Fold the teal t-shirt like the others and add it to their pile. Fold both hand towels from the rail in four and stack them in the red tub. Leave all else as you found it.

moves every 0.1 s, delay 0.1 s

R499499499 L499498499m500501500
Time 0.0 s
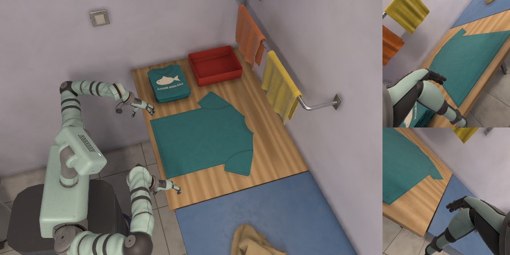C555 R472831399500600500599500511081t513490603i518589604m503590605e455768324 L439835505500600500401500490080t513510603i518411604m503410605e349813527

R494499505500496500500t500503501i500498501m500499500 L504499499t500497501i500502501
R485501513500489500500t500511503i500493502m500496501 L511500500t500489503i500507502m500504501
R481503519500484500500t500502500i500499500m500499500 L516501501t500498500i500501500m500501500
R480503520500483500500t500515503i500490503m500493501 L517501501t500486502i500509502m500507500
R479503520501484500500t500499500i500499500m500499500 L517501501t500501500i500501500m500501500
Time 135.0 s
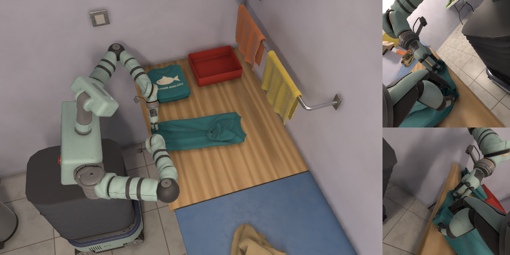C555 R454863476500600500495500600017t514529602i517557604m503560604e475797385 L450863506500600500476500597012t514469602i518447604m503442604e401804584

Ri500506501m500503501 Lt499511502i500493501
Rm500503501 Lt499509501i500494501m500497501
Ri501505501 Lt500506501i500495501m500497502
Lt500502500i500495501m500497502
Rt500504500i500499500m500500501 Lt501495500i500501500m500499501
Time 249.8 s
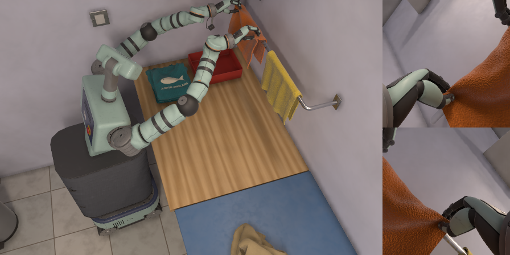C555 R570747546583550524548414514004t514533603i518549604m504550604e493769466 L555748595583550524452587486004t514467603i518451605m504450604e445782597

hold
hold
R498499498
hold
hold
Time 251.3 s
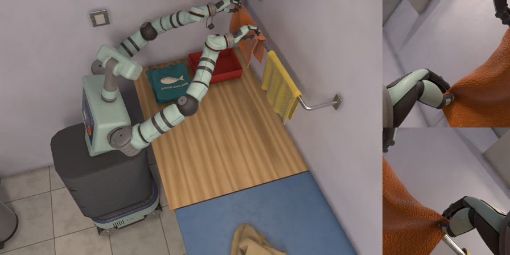C555 R569746545583550524548414514004t514533603i518549604m504550604e493769466 L555746594583550524452586486004t514467603i518451605m504450604e444781597

R493483497500500501500t501513495i499490496m500495498 L493482497500500501500
R493483497499500501500 L493483497499500502500e500488491
R493484497499500501500 L493483497t501486495e498487492
R492484497500500501500i500490496 L492483497500500501500i500511496e501490492
R492484497500500502500 L492484498500500501500e502491492
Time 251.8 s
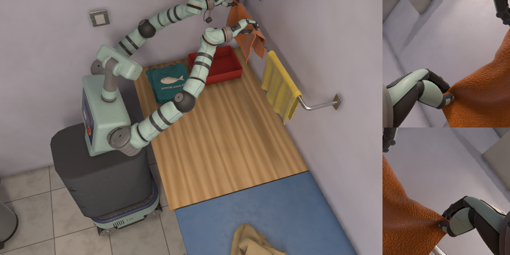C555 R566737545581553524551415515003t513533603i517549604m504549604e490765468 L552738593582553524449585485003t514466603i517451605m504451604e443775594

R492483496 L492483497500500501500t501486494m500505498
R491483496 L491483497i500512495
R491483496500500500500 L491483496
R491483496 L490482495
R490483496e491492504 L490482495
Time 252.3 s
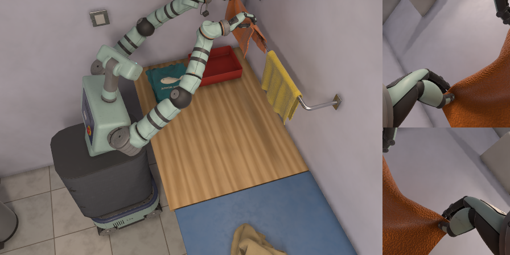C555 R562729543581554524552416515003t514533603i518549604m504549604e487761470 L548729592581554524448584485003t514466603i518451605m504451604e442769591

R489483495 L489482495
R488482494 L489483495
R489483494 L489483494
R490484494 L489484494
R489484494 L489484495
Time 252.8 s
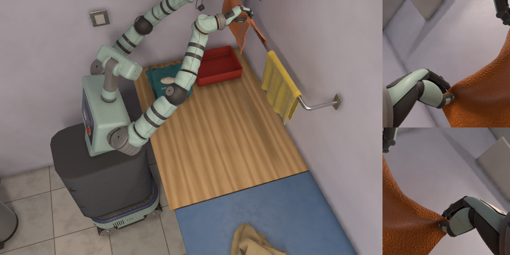C555 R557720541581554524552416515003t514533603i518549604m504549604e482757471 L543720590581554524448584485003t514466603i519451605m504451604e441765588

R489485494 L489485495
R489486494 L489486494
R490487494 L490486494
R490487493 L490487493
R490488492 L490487492
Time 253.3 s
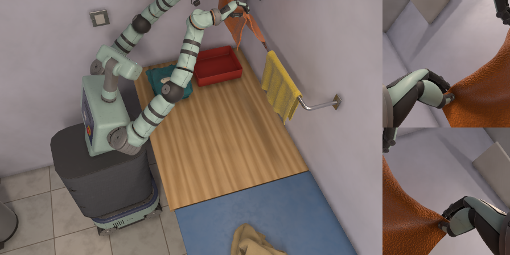C555 R552712539581554524552416516003t514533603i518549604m504549604e479753471 L538712588581554524448584485003t514466603i519451605m504451604e439761585

R490488491 L490487492
R491488491 L491488492
R491489492 L491489491
R491490492 L491490491
R491490491 L491490492
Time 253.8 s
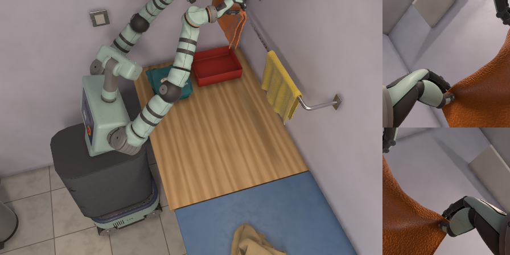C555 R548706535581554524552416515003t514533603i518549604m504549604e477751469 L534706584581554524448584485003t514466603i519451605m504451604e438757582

R494493494 L493493495
hold
hold
hold
hold
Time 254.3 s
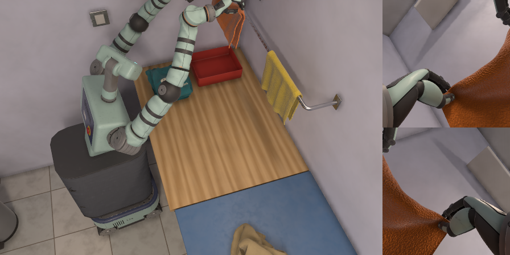C555 R546705534581554524552416515003t514533603i518549604m504549604e476750468 L532705582581554524448584485003t514466603i519451605m504451604e437756581

hold
hold
R498499498
L498499499
hold
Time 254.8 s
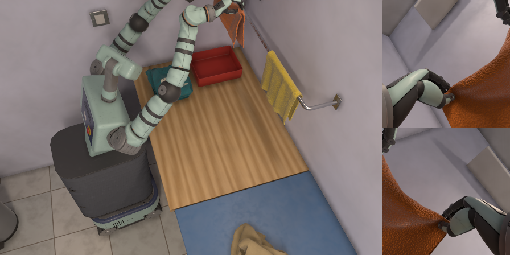C555 R546704533581554524552416515003t514533603i518549604m504549604e476750468 L532705582581554524448584485003t514466603i519451605m504451604e437756581

hold
hold
hold
hold
hold
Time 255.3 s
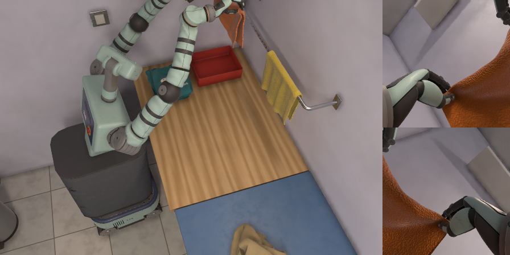C555 R546705533581554524552416515003t514533603i518549604m504549604e476750468 L532705582581554524448584485003t514466603i519451605m504451604e437756581

hold
hold
hold
hold
hold
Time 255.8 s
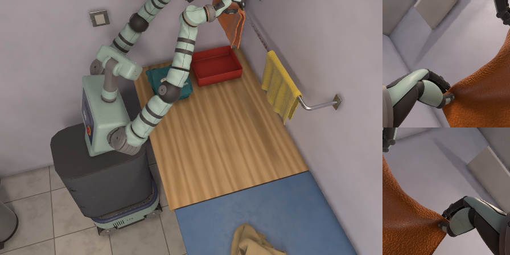C555 R546705533581554524552416515003t514533603i518549604m504549604e476750468 L532705582581554524448584485003t514466603i519451605m504451604e437756581

hold
hold
B500497498
B500486491
L499498496500500501500 B499471481
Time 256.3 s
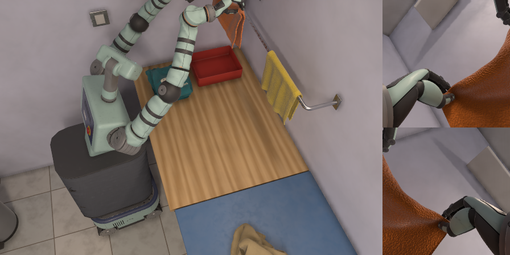C555 R547704533581554523552416515003t514533603i518549604m504549604e476750467 L532705582581554523448584485003t514466603i519451605m504451604e437756581

B498458473
B497449467
B497445465
B498449467
B498458472
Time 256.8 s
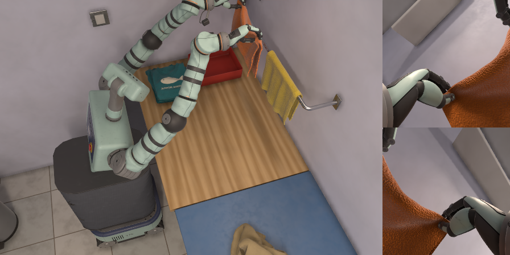C555 R559705485583554514554416508003t513533603i518549604m504549604e481750434 L550704536582555514446584492003t515466603i519451605m504451604e454755551

B499471480
B499486491
hold
hold
hold
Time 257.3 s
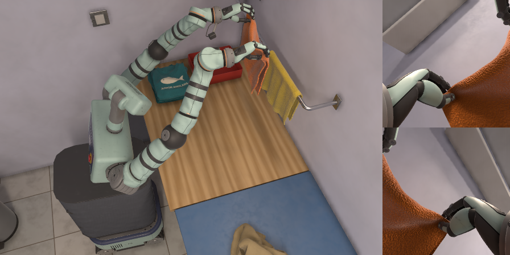C555 R561705470583554510554416507003t513533603i518549604m504549604e481750417 L555704520583555510446584494003t515466603i519451605m504451604e461755535

hold
hold
hold
hold
hold
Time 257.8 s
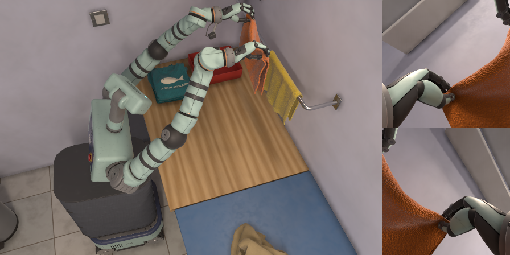C555 R562705469583554510554416506003t513533603i518549604m504549604e481750416 L555704519583555510446584494003t515466603i519451605m504451604e461755534

R498501501 L498501501
R498514499500499501500 L497514499500499501500
R499529498500499502500 L495529499500498502500
R500535499499498503500 L495535500499499503500
R499535501499498504500 L495535501499499503500
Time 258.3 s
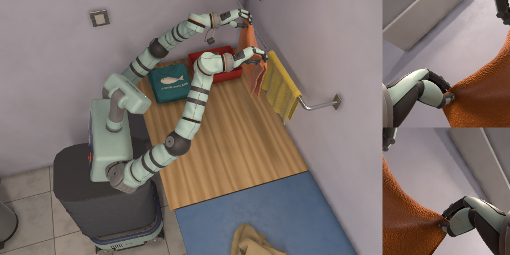C555 R561714469582556511555417507003t513533603i518549604m504549604e485752410 L554713520582556511444583493003t515466603i519451605m504451604e462760541

R497534501500498503500 L494535501499498503500
R497533500500498503500e510511483 L494534501500498504500
R498533500499498504500e508510486 L495534500500499504500
R499534500499498504500e509512488 L495534500499499503500
R499535501499498503500 L496534500499498503500
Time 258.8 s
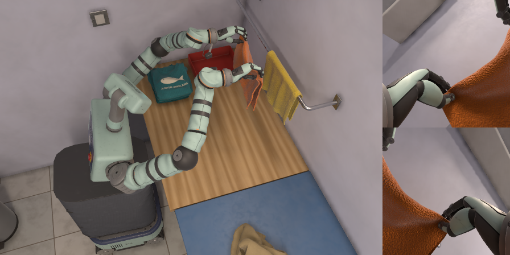C555 R561733470578560513560420511003t513533603i518548604m504549604e491759399 L552734521579560513440580490003t515466603i519451605m504451604e462770554

R500535501499498503500 L497534501499498504500e498513512
R500534500500499504500 L497534501500498504500e496511512
R499533500500499504500 L496533500500498503500
R498532501499498503500t501514494 L496533501499498503500
R499533501499498503500 L497533501499498503500
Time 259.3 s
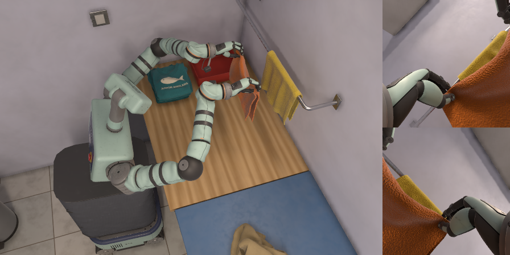C555 R561754471574565515564424513003t513533603i518548604m504549604e496766392 L550754522575565515437576487003t515467603i519451605m504451604e460777562

R499534501499498503500e506512494 L498533501499499503500
R500534501499498503500m500495499e505510496 L498534500499499503500
R500533501500499503500 L498533501500499503500
R499533501500499503500 L498533501500499503500
R499534501499499503500i499490496 L498534501499499503500
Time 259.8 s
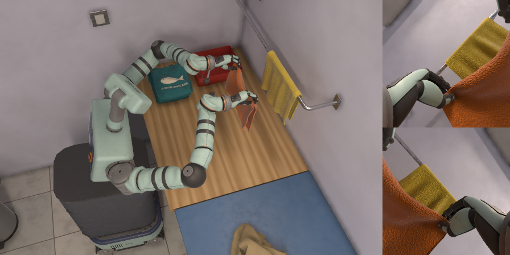C555 R562773472571569517567427516003t513533603i518548604m504548605e499772388 L550774523571569516433573484003t515467603i519452605m504451604e460785567

R500534501499499503500 L498534501499498503500
R501533501499498503500 L498533501499498503500e501512503
R501533501499498502500 L498533500499499503500e500513504
R501533501499499502500 L498532500500499503500e501514503
R500533502499499503500 L499532501500499503500e502513501
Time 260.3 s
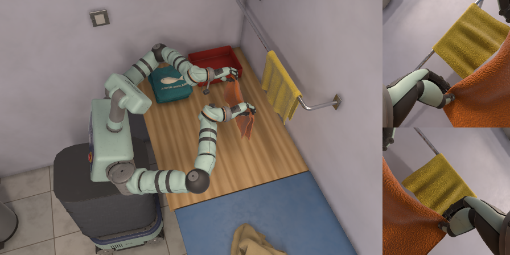C555 R562793473567572517570431519003t513533603i517548604m504548605e502781387 L549794523567573517430569481003t514467603i519452605m504451604e459793570

R500532502500499503500 L499533501499499503500
R501533501500498503500e505515502 L498533501499499503500
R502533501499498503500e505516503 L498533501499498502500
R501530501499499502500m500496498e505517504 L498531500499498502500
R495520499500499502500e502509500 L494520499500500502500
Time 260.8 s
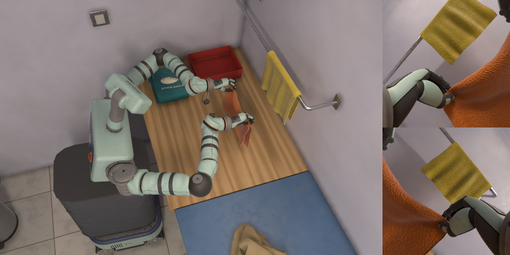C555 R564813474562576518573435522003t513533603i517548604m504548604e505789387 L549813524563576518427565478003t514467603i519452605m504451604e460801572

R490511497 L489510497500500502500
R487505496500500501500 L487505496
R487505495499500501500 L487505495500500502500
R487506495499500502500 L487506496
R486507496 L487507496499500501500
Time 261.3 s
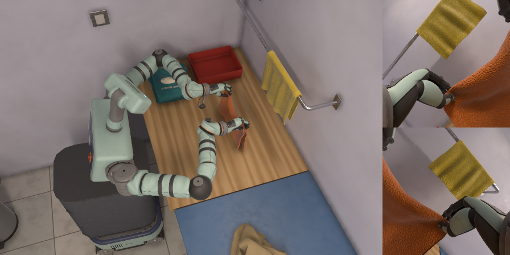C555 R558819473560578518574437523003t513533603i517548604m503548604e505792385 L543819523560578518425563478003t514467603i519452605m504451604e459804573

R485507496500501502500 L486507495499500502500
R485507495499501502500 L485507495
R484508495499500502500 L483508495499500503500
R483509495499500503500e500501497 L483508495499500504500
R482509494499500504500e499499497 L483508494499500503500e499500501
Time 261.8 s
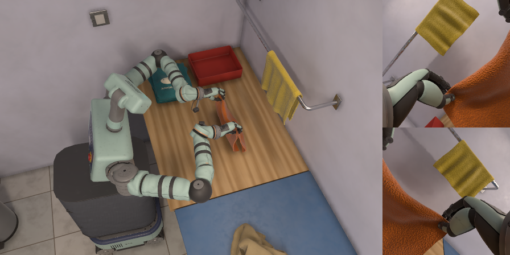C555 R550825470557580517577440523003t513533603i517548604m503548604e505794383 L535825521557581516423559477003t514467603i519452604m504451604e457806574

R482509494499500503500 L482509494499500503500
R482509494499500503500 L481509494499500503500
R482511495499500504500 L482512494500500503500
R483512495499500503500 L483513495499500504500
R484514495499500503500 L484513495499500504500
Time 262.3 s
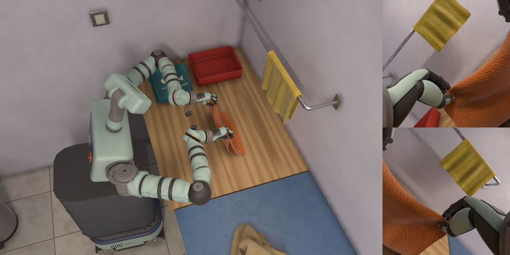C555 R540831468552584516580445524003t513533603i517548604m503548604e504794381 L526831518552584515420555477003t514467603i519452604m504451604e456808575

R484515495499500504500 L484514494499500503500
R483516495499500503500 L483516494499500503500
R483517495499500503500e501506502 L484516495499500503500
R484516495498500503500 L485516495499500504500
R486516496498500504500 L485517495499500504500e501507499
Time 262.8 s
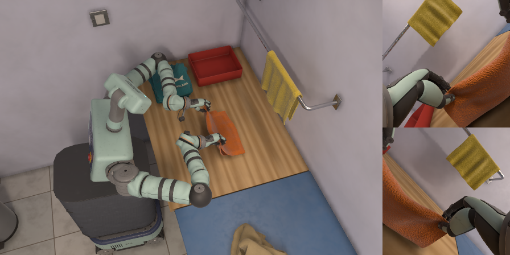C555 R532841465547587514583451525003t513533603i517548604m503547604e505798381 L517841515547587513416549476003t514467604i519452604m504451604e455812575

R487517496499500504500 L486518496499500504500e501508498
R487517496499500504500 L488516496499500503500e501509498
R488516496499500504500 L488516496499500504500
R488517496499500504500 L488516496499499504500
R488517497499500503500 L489517496499500504500
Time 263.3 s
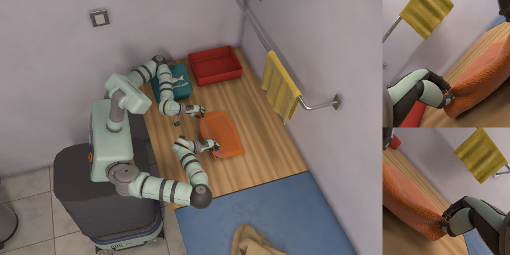C555 R525851463541590512587457526003t513533603i517548604m503547604e506803381 L510851513541591512413542474003t514467604i519452604m504451604e456817575

R490517497499500503500 L489518496499500504500
R491516497499500504500e500507503 L490516497499500503500
R494510498 L494509498
L498501499500500501500
Lm500504499
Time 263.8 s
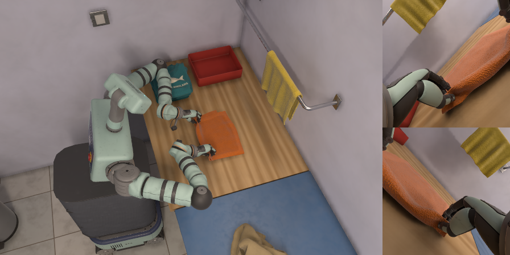C555 R521859462536593511589462526003t513533603i517548604m503547604e506807382 L506859512536593510411538474003t514468604i518452604m504451604e455822574

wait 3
R499498500
R500498500 L500499500
hold
hold
L499498499
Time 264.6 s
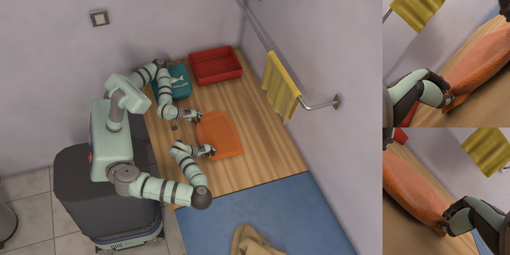C555 R521859462536593511589462526003t513533603i517548604m503547604e506807382 L506859512536593511411537474003t514468604i518453604m504452604e455822574

hold
R498494499499500501500 L498494499500500501500
R497486499498500504500 L497486499499500504500
R496481498498500506500 L496481499498500506500m500504498
R495482498498500507500 L495482499498500507500t501484493
R495485498498500507500 L495485499498500507500
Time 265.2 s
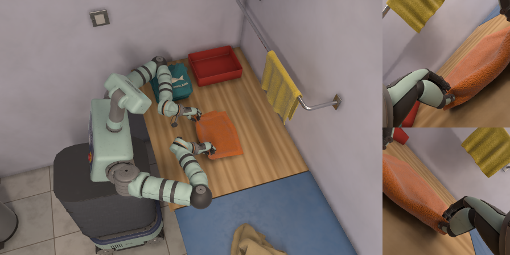C555 R520854461530595509591469527003t513533603i517547604m503547604e505803381 L505854512530595509409531473003t514468604i518453604m504452604e456818575

R495489497498500506500 L495489499498500506500
R494493497498500506500 L494493498498500506500
R493496498498500506500 L493496498498500506500
R493499498498500506500 L492499498498500506500
R491502497498500506500 L491502497498500506500
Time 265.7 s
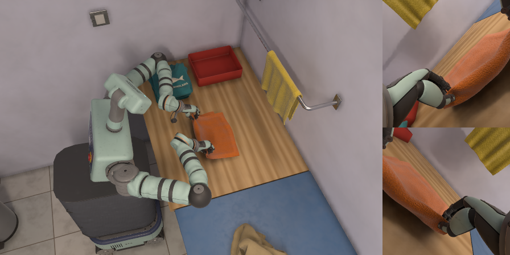C555 R517850460518598505594481528003t513533603i517547604m503547604e504797380 L502851511518598505406519472003t514468604i518453604m504452604e455812575

R491504496498500506500 L491504497499500506500
R491505496498500506500 L491505497499500506500
R492506497499500506500 L492505498498500506500
R494506498499500505500 L493505498498500505500
R495505499499500503500 L494505498499500503500
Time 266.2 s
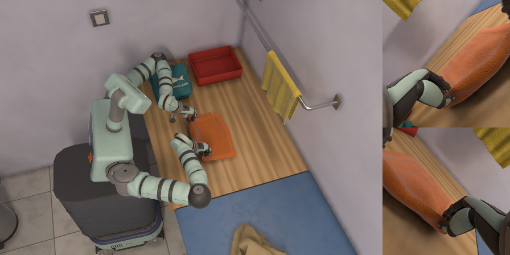C555 R512854458507600502596493529002t513533603i517547604m503547604e504797379 L497854510507600502404507472003t514468604i518453604m504452604e455811576

R495505499499500502500 L495505498500500502500
R496505499 L496505499
R496505499 L497506499
R497506499 L497506499499500501500
R498506499500500501500 L498506499
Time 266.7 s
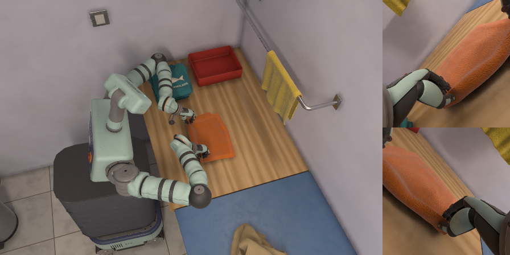C555 R510858458504600501596496529002t513533603i517547604m503547604e505799380 L495858510504600501404504472003t514468604i518453604m504452604e455813575

R498504499 L498504499
hold
R499499500 L499499499
hold
hold
R505490502501500496500 L505490501502500496500
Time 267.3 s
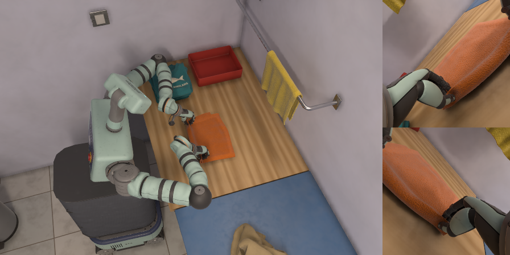C555 R510860458503600501596496529002t513533603i517547604m503547604e505800380 L495860509504600501404504472003t514468604i518453604m504452604e455815575

R511481504502500491500 L512481503503500492500
R514478504503500490500 L514478504503500490500
R515479504503500490500 L515478504503500490500
R515479505503500490500 L516479504503500490500
R516479505504500489500 L516479504503500489500
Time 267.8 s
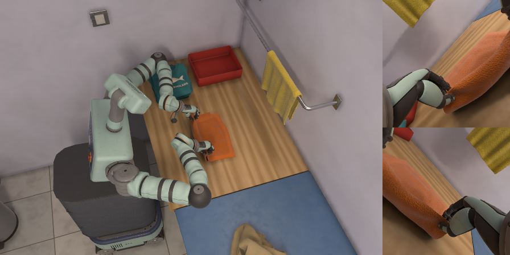C555 R518850460519598505594480528002t513533603i517548604m503548604e504798379 L503850512519598506406520473003t514468604i518453604m504452604e456812575

R517480505504500489500 L516479505503500489500
R517480505503500490500e499496502 L516480505503500490500
R517480505503500490500 L517480505503500490500
R517480506503500490500 L518480505503500489500
R518480506503500490500 L519480505503500489500
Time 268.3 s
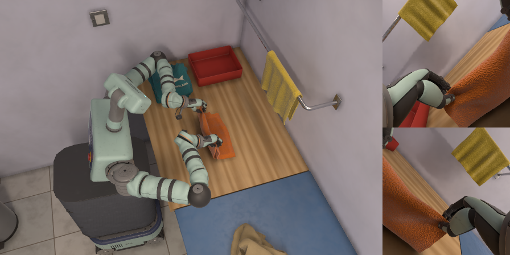C555 R528840463538592511588461527002t513533603i517548604m503548604e504795379 L513839515537592511412539474003t514468604i519453604m504452604e455810576

R520479506504500489500 L520479505503500490500
R521479506504500489500 L520479506503500490500
R521480506503500490500 L520480506503500490500e502497499
R521481506503500490500e501499504 L520481506503500489500e502497499
R520482506503500490500e501499505 L520482506503500489500e502499498
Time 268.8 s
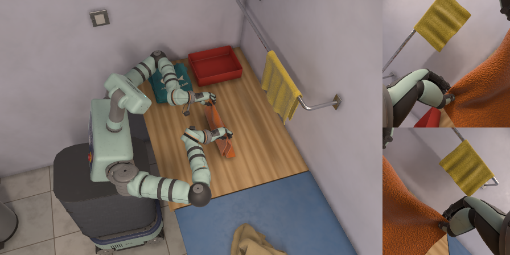C555 R541829467554582516579443524002t513534603i517548604m503548605e504795380 L526829518554583516421556477003t514467603i519452604m504452604e456809575

R519484506503500490500e501501505 L519484506503500490500
R518487505503500491500 L518486505503500491500
R517487505503500493500 L517487505502500493500
R517488505502500494500 L517488505502500494500
R516488505502500494500 L517488505502500494500
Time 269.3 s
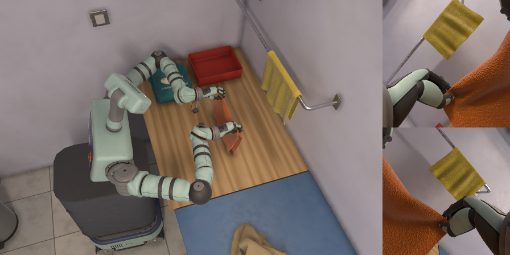C555 R552821470566572520569431520002t513534602i517548604m503548605e505795382 L537821522566572520431569479003t514467603i519452605m504451604e456808575

R515488505502500494500 L516489505502500495500
R515489505502500495500i500489496 L515489504501500495500
R515491504502500495500e502500507 L514490504501500494500
R515492504501500494500e502500507 L514491504502500494500e504499497
R513493504501500495500e502502507 L513493503502501495500
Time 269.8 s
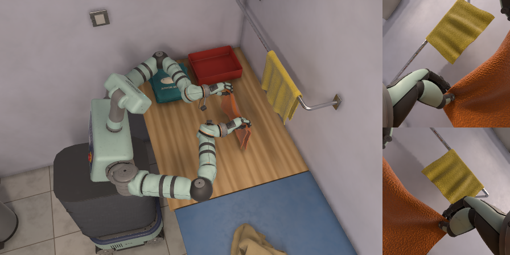C555 R562816473573565522562424518002t513534602i518548605m503549605e506795385 L547816525573565522438576481003t514467603i519452605m504451604e458808573

R507495502501500497500 L507495502
Rt501514495 L501497500500500499500
hold
Rm500495498
hold
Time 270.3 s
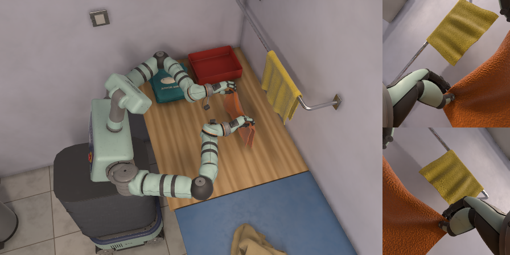C555 R565815474576562522559421518002t513534603i518549605m503549605e506796387 L550815525575562522441579483003t514467603i519451605m504451604e459807572

Rm500494497 L499499500
Rt501514494i499488495
hold
hold
hold
